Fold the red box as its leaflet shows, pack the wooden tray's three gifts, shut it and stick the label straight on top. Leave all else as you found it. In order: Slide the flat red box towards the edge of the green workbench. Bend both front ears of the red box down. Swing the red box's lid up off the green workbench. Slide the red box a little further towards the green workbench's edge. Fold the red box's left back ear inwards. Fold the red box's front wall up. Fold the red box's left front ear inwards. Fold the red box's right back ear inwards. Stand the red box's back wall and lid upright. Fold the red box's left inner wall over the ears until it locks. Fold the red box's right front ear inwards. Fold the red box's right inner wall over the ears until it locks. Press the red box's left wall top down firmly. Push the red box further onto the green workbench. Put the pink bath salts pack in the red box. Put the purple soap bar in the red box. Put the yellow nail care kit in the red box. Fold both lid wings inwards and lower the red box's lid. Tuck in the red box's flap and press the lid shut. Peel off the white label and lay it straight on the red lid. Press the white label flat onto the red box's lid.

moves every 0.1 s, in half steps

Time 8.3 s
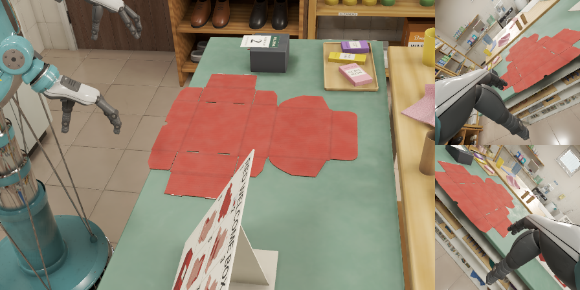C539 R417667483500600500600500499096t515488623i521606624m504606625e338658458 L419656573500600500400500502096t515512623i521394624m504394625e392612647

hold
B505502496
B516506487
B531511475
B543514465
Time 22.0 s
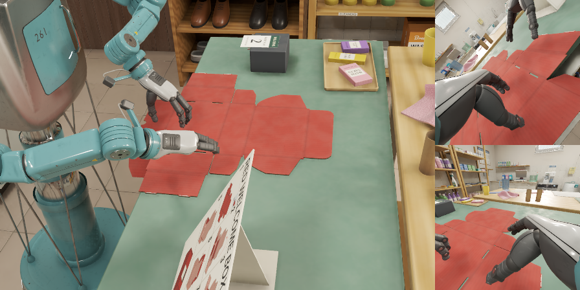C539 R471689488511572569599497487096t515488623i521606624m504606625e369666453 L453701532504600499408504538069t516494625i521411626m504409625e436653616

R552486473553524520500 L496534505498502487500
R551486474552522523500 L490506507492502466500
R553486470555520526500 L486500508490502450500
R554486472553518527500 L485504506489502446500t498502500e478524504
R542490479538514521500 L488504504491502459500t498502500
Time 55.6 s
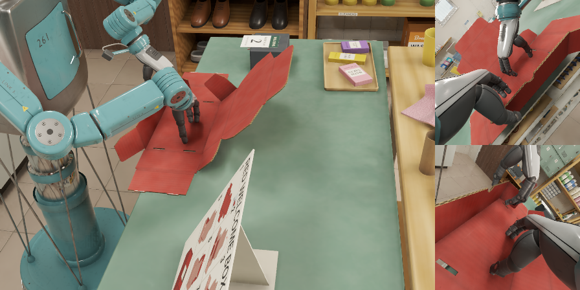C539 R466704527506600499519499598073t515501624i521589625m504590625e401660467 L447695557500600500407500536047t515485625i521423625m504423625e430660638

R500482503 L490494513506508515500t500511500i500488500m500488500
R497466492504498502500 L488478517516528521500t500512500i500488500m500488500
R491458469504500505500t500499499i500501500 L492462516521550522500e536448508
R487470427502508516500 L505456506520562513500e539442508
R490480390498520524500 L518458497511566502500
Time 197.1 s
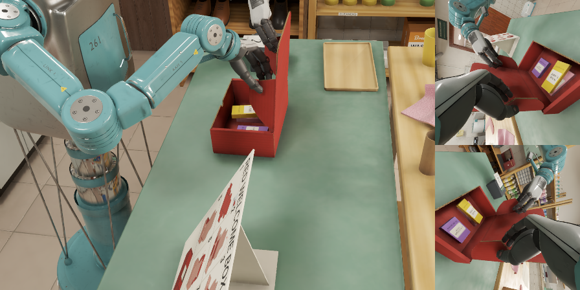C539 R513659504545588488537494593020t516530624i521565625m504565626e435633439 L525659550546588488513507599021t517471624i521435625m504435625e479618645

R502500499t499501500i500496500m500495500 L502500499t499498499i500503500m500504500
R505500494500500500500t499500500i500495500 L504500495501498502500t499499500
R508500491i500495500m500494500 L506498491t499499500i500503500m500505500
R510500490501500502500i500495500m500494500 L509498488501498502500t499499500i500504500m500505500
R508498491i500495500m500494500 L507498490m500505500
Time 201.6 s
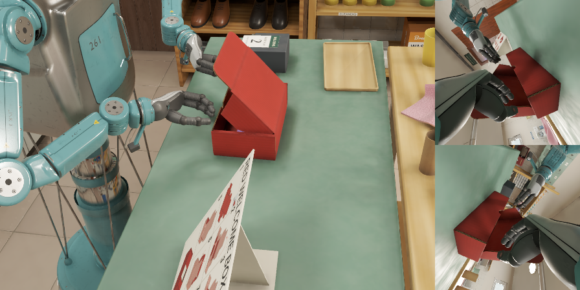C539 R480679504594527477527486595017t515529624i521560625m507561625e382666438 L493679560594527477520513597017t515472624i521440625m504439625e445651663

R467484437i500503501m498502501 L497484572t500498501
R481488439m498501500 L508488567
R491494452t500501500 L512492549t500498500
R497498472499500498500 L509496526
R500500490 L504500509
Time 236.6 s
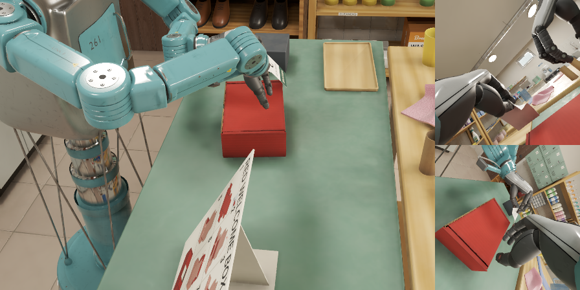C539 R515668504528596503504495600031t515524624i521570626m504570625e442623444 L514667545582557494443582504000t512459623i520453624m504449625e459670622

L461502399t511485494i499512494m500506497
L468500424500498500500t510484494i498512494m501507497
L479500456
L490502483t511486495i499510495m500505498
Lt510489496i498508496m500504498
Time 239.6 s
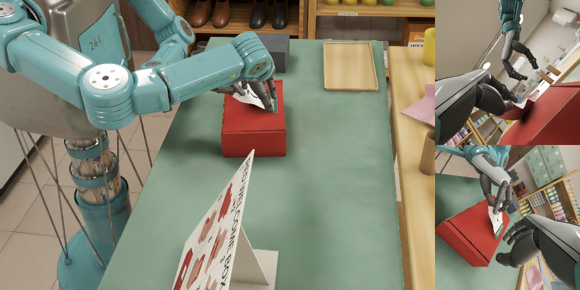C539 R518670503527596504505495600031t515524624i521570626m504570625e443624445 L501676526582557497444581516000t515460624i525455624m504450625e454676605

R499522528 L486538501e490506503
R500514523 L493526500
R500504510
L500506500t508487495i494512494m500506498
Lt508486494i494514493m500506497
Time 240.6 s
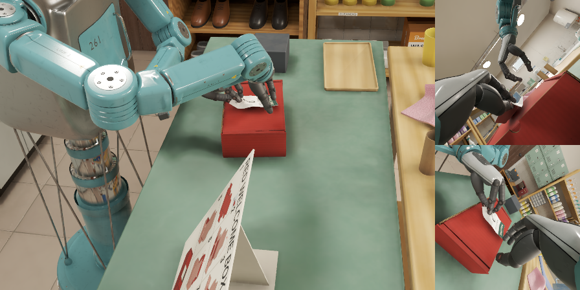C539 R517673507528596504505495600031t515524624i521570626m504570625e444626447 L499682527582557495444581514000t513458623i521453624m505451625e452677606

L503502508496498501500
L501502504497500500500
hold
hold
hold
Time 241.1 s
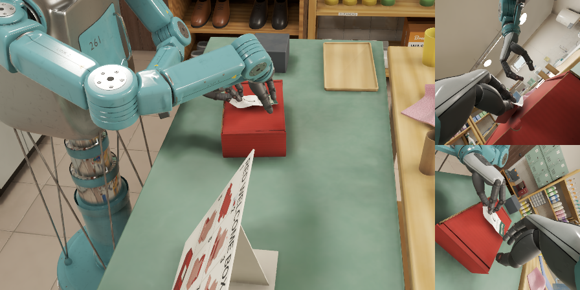C539 R517673507528596504505495600031t515524624i521570626m504570625e444626447 L499682528582557494443582511000t513458623i522453624m505451625e452677607

L502500499504500499500
L500500497510500500500
L500500497512500499500
L500500497512500499500
L500498497510500500500
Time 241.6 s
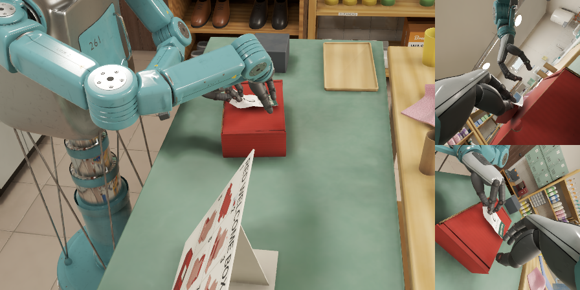C539 R517673507528596504505495600031t515524624i521570626m504570625e444626447 L499681527582557499444581518000t513458623i522453624m505451625e452677606

L500498497510500500500
Lt510486495i498513494m500505498
Lt509489496i498511495m500504498
Li499511495
Lt510488496i500509496m500503498
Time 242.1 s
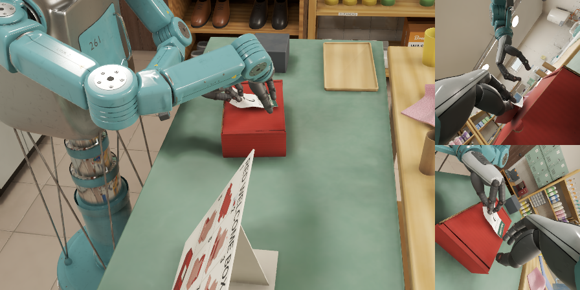C539 R517673507528596504505495600031t515524624i521570626m504570625e444626447 L499681527582557500444580521000t514459623i524455624m504451625e452676605

Li498510495
L499500498500502500500t508486495i495512494m500505498
L499494498500506500500t509486495
L499492498500512500500
L499494498500514500500t509488496i498511495m501504498
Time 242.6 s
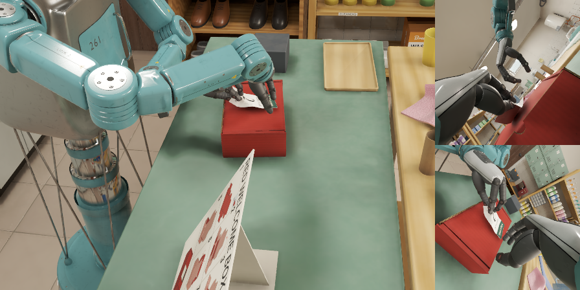C539 R517673507528596504505495600031t515524624i521570626m504570625e444626447 L499680526582557496445580524000t513458623i522453624m504451626e453676607

L497500500500514500500
L499504498500512500500
L499506498500510500500i495511495
L500504500
Lt508487495i494512494m500505497
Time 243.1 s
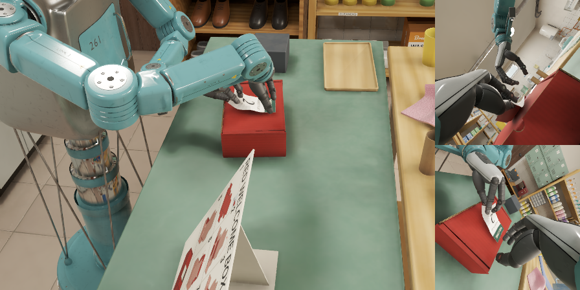C539 R517673507528596504505495600031t515524624i521570626m504570625e444626447 L499681526581557489448580529000t515459624i525455624m505451626e455675612

hold
Lt508486494
Li497512494
L501500502t509488495i497510495m500504498
L501500504e507496502
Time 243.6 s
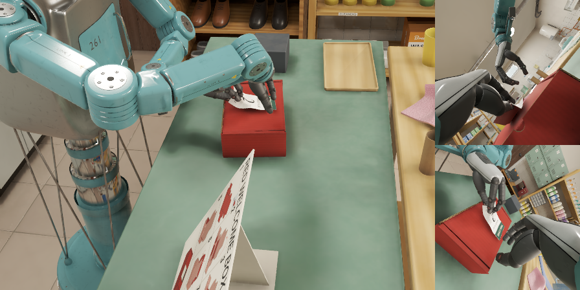C539 R517673507528596504505495600031t515524624i521570626m504570625e444626447 L499681526581557489448580528000t511460623i518454624m504451625e455675612

L500500507t511486495i501507497
L500500507i503505498
L501500504
Li500508496
Li498511495
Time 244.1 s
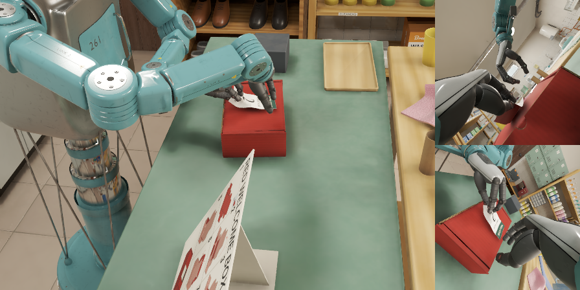C539 R517673507528596504505495600031t515524624i521570626m504570625e444626447 L499681527581557489448580529000t513459623i522453624m504451626e456674613

hold
hold
L500500500500502500500t510486495i497512495m500505498
L500500500500504500500
L501500502500508500500t510485494i497512494m501505497
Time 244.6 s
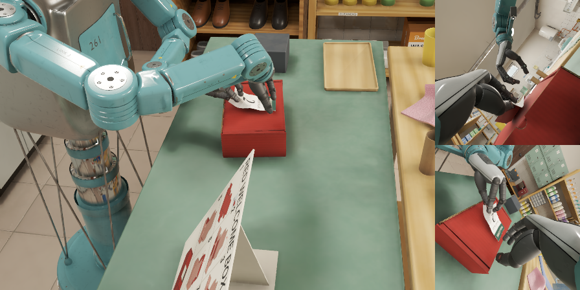C539 R517673507528596504505495600031t515524624i521570626m504570625e444626447 L499681527581557488448580530000t514459624i524456624m504451626e456674614

L500500500500508500500t510484494i495512494m501505497
L501500502500506500500i496512494
L500500500500504500500t511483494i498511495
Li497512494
Lt510483493i496513493
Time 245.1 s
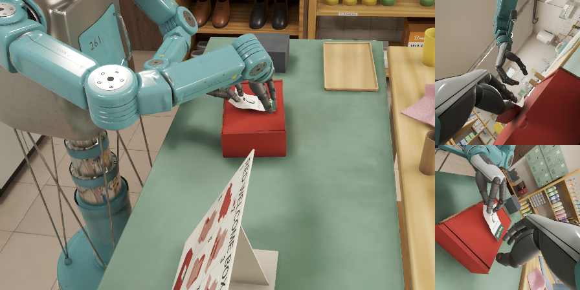C539 R517673507528596504505495600031t515524624i521570626m504570625e444626447 L499681527581557484450580532000t515458624i523454624m504451625e457673616

hold
Lt511483493
Li498513494
R501504512 Lt510488495i499510496m500504498
R502510536
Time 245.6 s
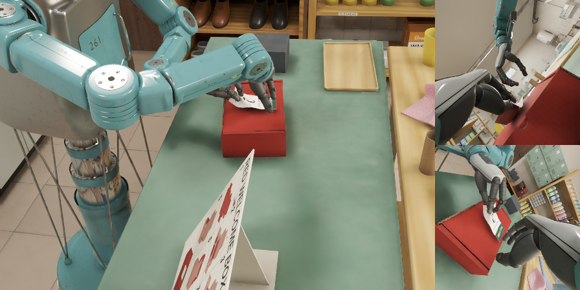C539 R518674508528596504505495600031t515524624i521570626m504570625e445626447 L499681527581557484450580532000t513459624i521454624m504451625e457673616

R501514554 Li498511495
R501518557 Lt510486495
R500520560e519502531
R499520568
R499522561 Lt510485494
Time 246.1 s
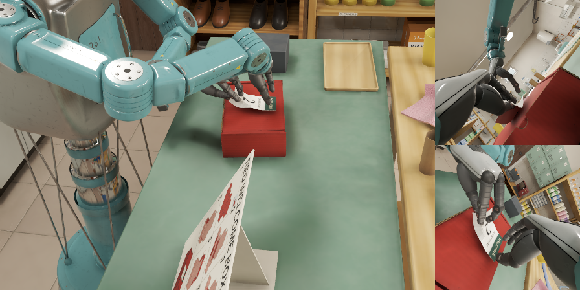C539 R518679525527596504504495600031t515524624i521570626m504570625e449627456 L499681527581557484449580532000t513459624i522455624m504451625e457673616

R499530536 Lt510484494i497510495
R500534510 Li497511495
R500536497 Lt510484494i496511495m501505498
R500526497 Lt510483493i495511494
R499514498 Li496511494m501505497
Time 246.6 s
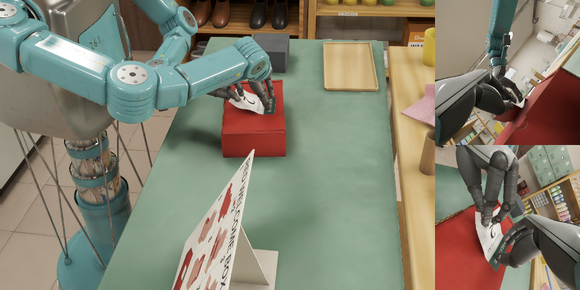C539 R518685527528596504505495600031t515524624i521570626m504570625e450631459 L499681527581557484450580532000t514459624i522455624m504450626e457673616

Lt511481492i497513493m500507496
hold
R502510499
R502508499t501498501 Li498513494
R502496499
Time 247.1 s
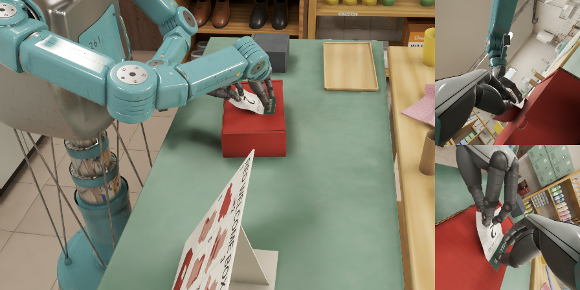C539 R518685527528596503505495600030t515525624i521570626m504570625e450631459 L499681527581557484450580532000t513458623i522454624m503450626e457673616

R501482494
R497476472
R491480444 Lt512481492i497513493
R486490425t500501500e473488448
R483500425e470494450 L500500500
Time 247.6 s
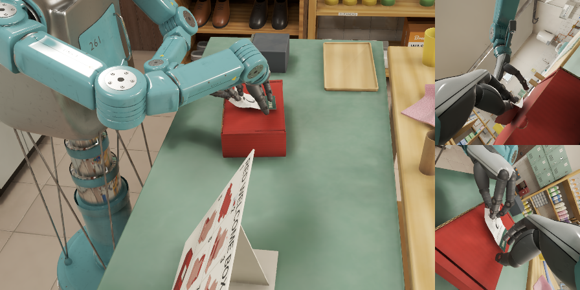C539 R516681515528596504505495600032t515523625i521570626m504570625e446629452 L499681527581557484449580532000t513459623i520454624m503451625e457673616

R483510435 Li498513494
R485520451
R489526473
R496526488 Li497514493
R500516497
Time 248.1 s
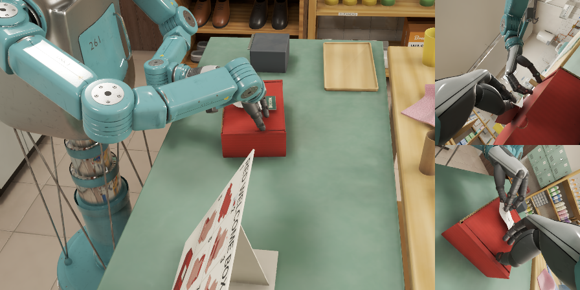C539 R513686507528596504505494600030t515525625i521570625m504570625e441632445 L499681527581557484450580532000t513458623i521454624m503451625e457673616

Rt500499500
hold
Rt500498500 Li498513494
hold
R502494499
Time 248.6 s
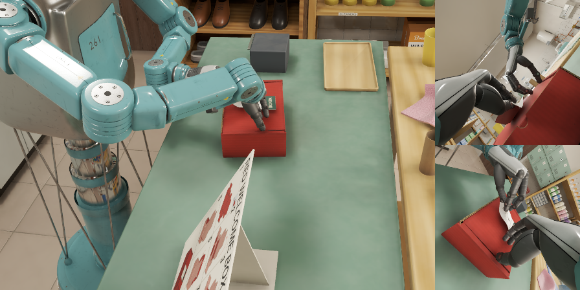C539 R513686507528596504504494600030t515525624i521570625m504570625e441632445 L499681527581557484450580532000t514458623i522454624m503451625e457673616

R505466496t500498500i501500500 L502500499500502500500i497514493
R512452516 L500500497500496500500
R519466551 L498500491500484500500
R519486576t500501500e538486547 L498500491500480500500i498513494
R517498582t500501500i499500500 L501500494
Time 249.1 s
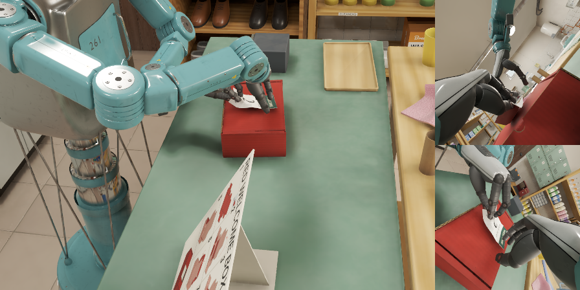C539 R517679517527596504504495600032t515523624i522570625m504570625e446628450 L499681526582557492447580527000t513458623i521454624m503451625e455675611

R511504574
R505512559
R502520536
R500530510
R499528496
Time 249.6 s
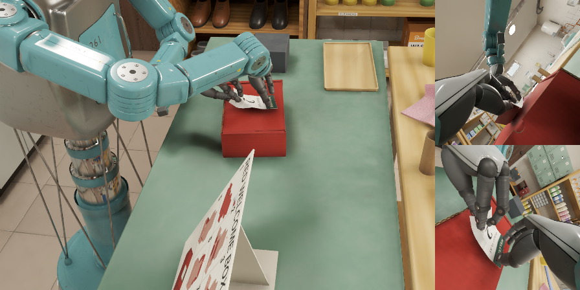C539 R518684527527596504505495600031t515524624i521570625m504570625e450630459 L499681526582557492447580527000t513458623i522454624m503451625e454675610

R499516496
hold
hold
hold
R500502500
R500506500
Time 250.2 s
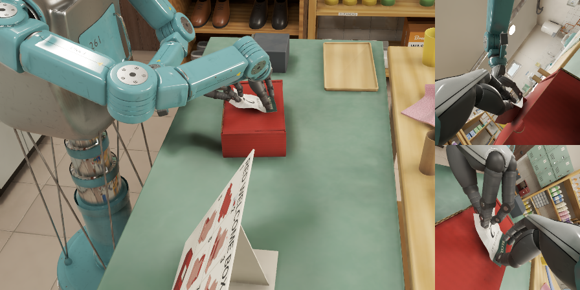C539 R518685527528596504505495600031t515524624i521570625m504570625e450631459 L499681526582557492447580527000t513458623i522454624m503451625e455675610

R500510500
R500512500
hold
hold
R500506500
R502502499
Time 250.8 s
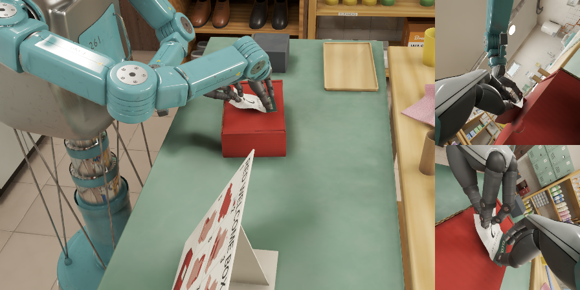C539 R518685527528596503505495600031t514524624i521570625m504570625e450631459 L499681526582557492447580527000t513459623i522454624m503451625e455675610

R502500499500504500500t501500500 L500500503500504500500
R500502497500508500500 L498500504500508500500
R499502498500510500500 L499500506498510501500
R499500498503510500500t501499501 L499500506498512501500
R500500497503510500500e498490491 L499500506500512500500
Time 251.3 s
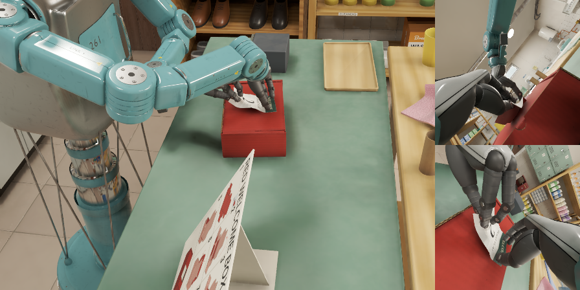C539 R518685527528596502511495599031t515524624i521570625m504570625e449631458 L499681527581557486448580530000t513458623i522454624m503451625e456674615

R500502497500510500500 L499500506500510500500
R499506498 L500500503500506500500
R499508498
R499508498t501499500 L500500500
hold
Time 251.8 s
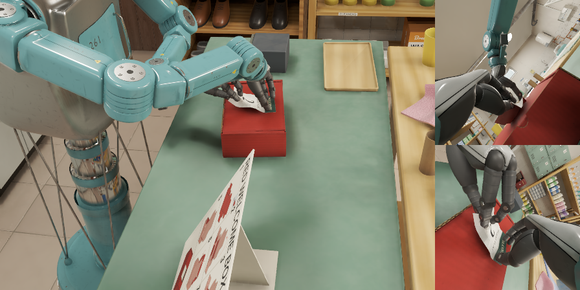C539 R518685526528596500516495599030t515524625i521570625m504570625e449629457 L499681527580557482450580533000t513458623i522454624m503452625e456673617

R500508500
hold
hold
Rt502498500 Lt506490497i498507497m501503499
Lt499500500i500499500m500501500
Lt500501500m500499500
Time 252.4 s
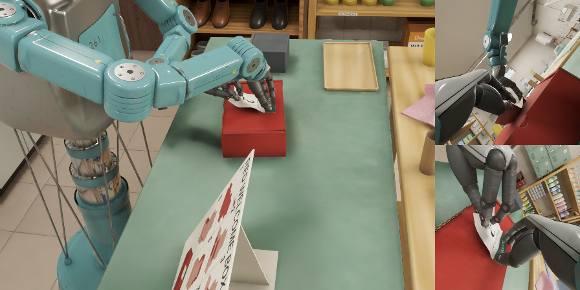C539 R518685526528596500516495599031t515524624i521570625m504570625e449629457 L499681527580557482450580533000t512459624i521454624m504451626e456673617

Lt501501500i501498501m500498500
Lt502501499i501497501m500498499
Lt502502499i500496501m500497499
Lt503510500i501485501m500490500
Lt503517501i502475500m500486500
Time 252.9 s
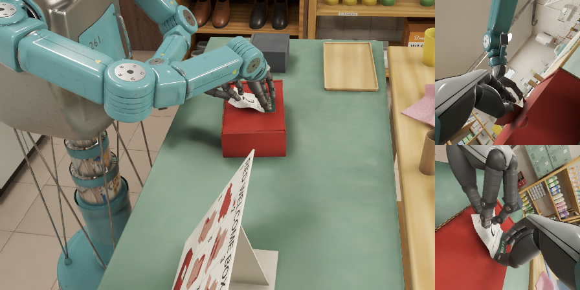C539 R518685526528596500516495599032t515523624i521570625m504570625e449629457 L499681527580557482450580533001t513464623i522450626m504446625e456673617

Lt503519501i499479500m500487501
L500500500t502516500i499491500m500492500
Lt500503500i499500500
Lt499495500
Lt499492500
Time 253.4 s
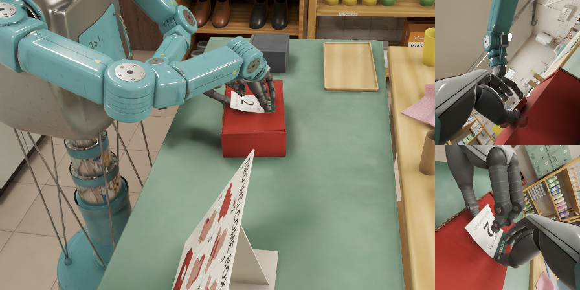C539 R518685526528596500516495599031t515523624i521570625m504570625e449629457 L499681527580557482450580533032t515480624i521432625m504433625e456673618

Rt501500500 L500500500t500494500
L490498503
L472496506e494504502
Rt500500501 L468496514500494503500e490508500
L483494528498482507500e485510496
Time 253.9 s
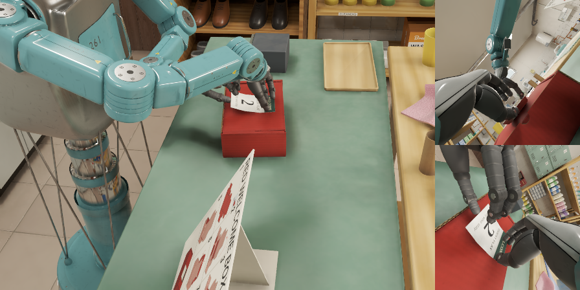C539 R518685526528596500516495599031t515524624i521570625m504570625e449629457 L494680529580558483449580532027t515474624i521432625m504432625e455674618

L499494546494476509500
L508494564494476512500
L520494580497486512500
L535496589500500513500e512466592
L547498595501508512500e520442616
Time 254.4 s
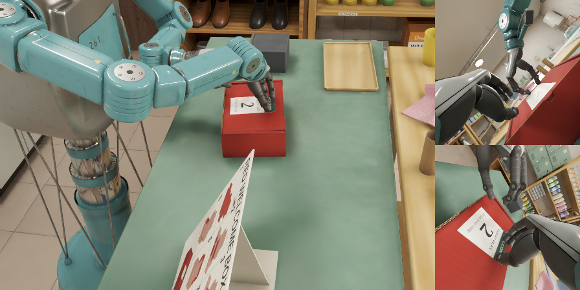C539 R517685526528596500516495599031t515524625i521570625m504570625e449629457 L497679547575566492437575522026t515474624i521432625m504432625e453672630

Rt501499500 L550498595502512509500e512426622
L542492596502512506500e498420617
L527486595e487420605
Rt500499500 L514478582501502502500e483430583
L506474561e486444558
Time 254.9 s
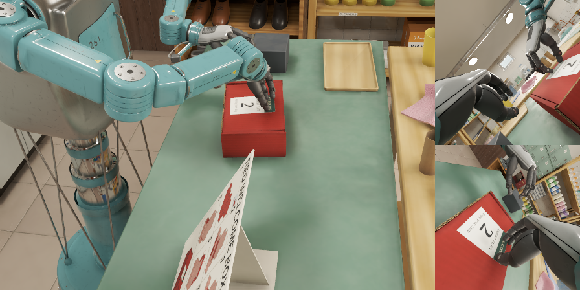C539 R518685526528596500516495599031t515523625i521570625m504570625e449629457 L506676571571569487435571528026t515474624i521432625m504432625e452652658

L504478535500500500500
L502490513
hold
L500500500
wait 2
R502508499
R500512500t501500500
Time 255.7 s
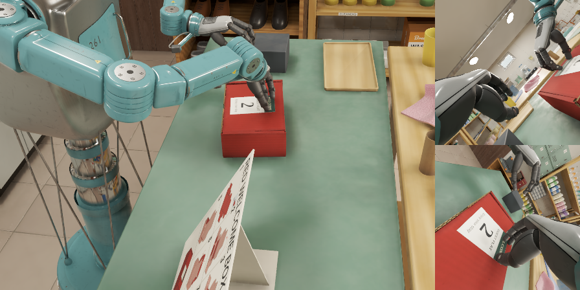C539 R518685526528596500516495599031t515524624i521570625m504570625e449629457 L506673576571569487435571528026t515474624i521432625m504432625e451647662

R500510500500498500500
R498506501500494500500
R488494507501486502500
R476486508503480500500
R473494508502484499500 L500500500
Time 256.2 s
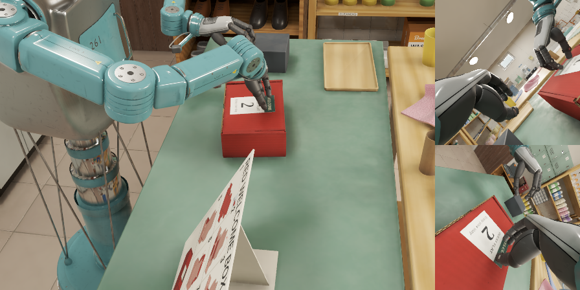C539 R515684527528596503507495600031t516523624i521570625m504570625e449630456 L506673576571569487435571528026t515474624i521432625m504432625e451647662

R475510504t499500500
R484516502
R494512499
R497506500
R494498499t501500500
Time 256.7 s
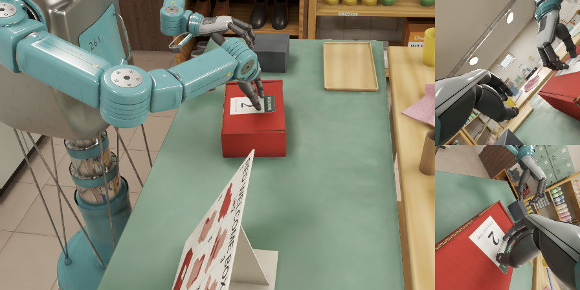C539 R511686528528596503504495600031t513524624i521570625m504570625e448631455 L506673576571569487435571528026t515474624i521432625m504432625e451647662

R478490501t502500500
R464486502
R468500501
R484516502
R496518501
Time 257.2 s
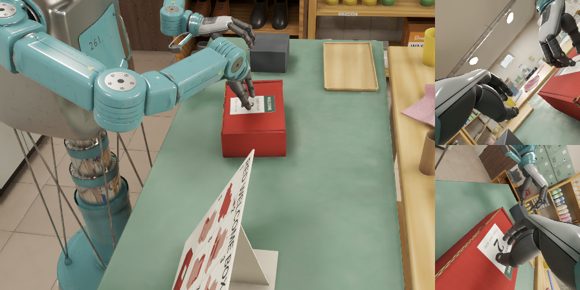C539 R505686528528596503504495600031t515524624i521570625m504570625e446631451 L506673576571569487435571528026t515474624i521432625m504432625e451647662

R498508501
R494496499
R488486501
R474486502
R461496502e489488478
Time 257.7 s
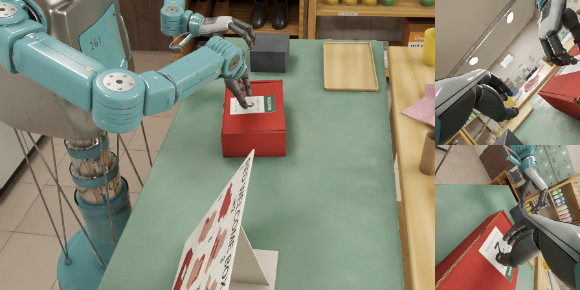C539 R502684529528596503504495600031t515524624i521570625m504570625e445630449 L506673576571569487435571528026t515474624i521432625m504432625e451647662

R470510500
R488518501
R497518502
hold
hold
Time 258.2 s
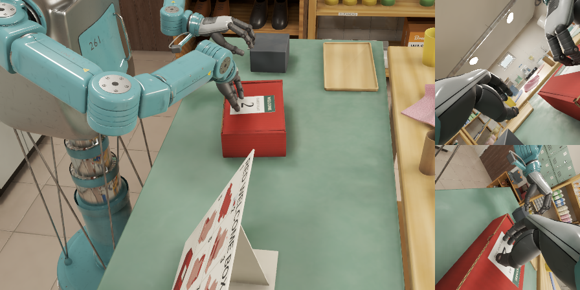C539 R498686529528596503504495600032t514523624i521570625m504570625e444630447 L506673576571569487435571528026t515474624i521432625m504432625e451647662

R502506499
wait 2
R502486499t501494501i500506500m500506500
R500462500t501488500i500511500m500510500
R499432496t501490500m500509500
R496416488t500495500
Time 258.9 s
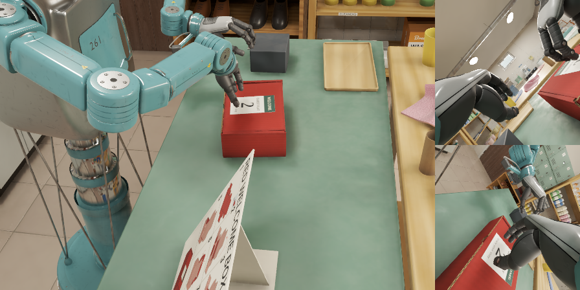C539 R498679528528596503504495600050t515514624i521579625m504579625e444626446 L506673576571569487435571528026t515474624i521432625m504432625e451647662

R493422460
R489438428e465464451
R486456405
R485470394
R484480389
